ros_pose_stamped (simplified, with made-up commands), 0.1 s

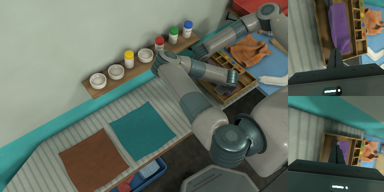R 646 -166 49, 25 -38 -89, 10 -91 41, 2. L 454 -187 49, 25 -38 -89, 10 -91 41, 2. Base. Camera -121 665 1312, 49 -29 -82, -49 -87 2
right_pose: {position: {x: 0.6461, y: -0.1664, z: 0.0494}, orientation: {x: 0.969, y: 0.076, z: 0.114, w: 0.204}}
right_gripper: {position: 0.0019}
left_pose: {position: {x: 0.4538, y: -0.1874, z: 0.0486}, orientation: {x: 0.970, y: 0.078, z: 0.113, w: 0.203}}
left_gripper: {position: 0.0019}
base: {forward: 0.0000, left: 0.0000, turn_left: 0.000}

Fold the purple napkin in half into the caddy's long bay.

right_pose: {position: {x: 0.6446, y: -0.1550, z: 0.0392}, orientation: {x: 0.968, y: 0.077, z: 0.114, w: 0.208}}
right_gripper: {position: 0.0027}
left_pose: {position: {x: 0.4522, y: -0.1762, z: 0.0386}, orientation: {x: 0.968, y: 0.078, z: 0.114, w: 0.208}}
left_gripper: {position: 0.0029}
base: {forward: 0.0000, left: -0.0001, turn_left: 0.000}
